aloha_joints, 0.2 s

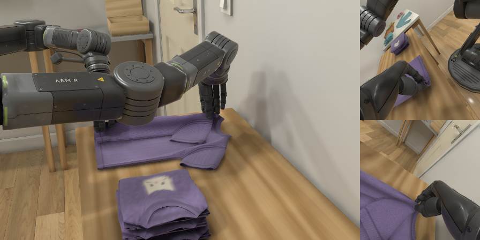R joints 90 1 -68 37 92 -67 -44, 663 48 49, 0 0 -100, 29 96 0, 1, tips 14 37 125, 21 53 126, 1 52 125, -12 48 122, -27 49 109. L joints 91 52 -85 120 106 -60 -37, 375 99 50, 0 0 -100, 17 99 0, 0, tips 16 -38 126, 23 -51 126, 8 -51 126, -12 -47 122, -28 -49 109. Torso joints 181. Base. Camera 147 -993 489, 36 86 -37, 91 -40 -5
[1.587, 0.915, -1.477, 2.100, 1.852, -1.055, -0.654, 0.00, 0.016, -0.038, 0.126, 0.023, -0.051, 0.126, 0.008, -0.051, 0.126, -0.012, -0.047, 0.122, -0.028, -0.049, 0.109, 1.576, 0.016, -1.194, 0.654, 1.600, -1.167, -0.762, 0.01, 0.014, 0.037, 0.125, 0.021, 0.053, 0.126, 0.001, 0.052, 0.125, -0.012, 0.048, 0.122, -0.027, 0.049, 0.109, 0.181, 0.000, 0.000, 0.000]

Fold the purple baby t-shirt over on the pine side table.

[1.568, 0.933, -1.481, 2.096, 1.848, -1.052, -0.684, 0.00, 0.021, -0.083, 0.100, 0.018, -0.026, 0.113, 0.005, -0.039, 0.119, -0.012, -0.047, 0.122, -0.028, -0.049, 0.109, 1.573, -0.019, -1.195, 0.604, 1.594, -1.152, -0.773, 0.00, 0.021, 0.080, 0.100, 0.018, 0.027, 0.113, 0.005, 0.039, 0.119, -0.012, 0.047, 0.122, -0.027, 0.049, 0.109, 0.181, 0.000, 0.000, 0.000]
